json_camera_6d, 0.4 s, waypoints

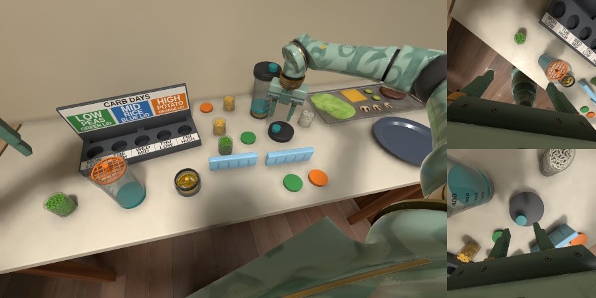R 200 -120 644, 1 63 78, 91 31 -26, 48. L -386 27 285, 0 64 77, 78 -48 40, 110. Base. Head -26 51. Camera 530, 0 -63 -78
{"right": {"position": [0.200, -0.120, 0.644], "rotation": [0.409, -0.714, 0.568, 0.912, 0.315, -0.261], "gripper": 0.048}, "left": {"position": [-0.386, 0.027, 0.285], "rotation": [-0.627, -0.601, 0.496, 0.779, -0.481, 0.402], "gripper": 0.110}, "base": [0.000, 0.000, 0.000], "head": [-0.454, 0.891]}

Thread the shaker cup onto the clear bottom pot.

{"right": {"position": [0.201, -0.120, 0.645], "rotation": [0.408, -0.714, 0.569, 0.913, 0.313, -0.261], "gripper": 0.048}, "left": {"position": [-0.322, 0.021, 0.356], "rotation": [-0.753, -0.507, 0.420, 0.658, -0.582, 0.478], "gripper": 0.110}, "base": [0.000, 0.000, 0.000], "head": [-0.454, 0.891]}
